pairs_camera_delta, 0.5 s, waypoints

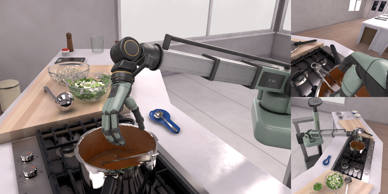R -39 97 720, 38 90 20, -63 41 -66, 65, tips 15 7 124, 21 87 125, 4 87 125, -13 88 122. Camera 637, 1 -91 -41

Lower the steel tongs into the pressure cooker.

position x=+45 y=-74 z=+24 grip=+1 thumb thumb_x=-1 thumb_y=+0 thumb_z=+0 index index_x=+0 index_y=+0 index_z=+0 middle middle_x=+0 middle_y=-1 middle_z=+0 ring ring_x=+0 ring_y=+0 ring_z=+0
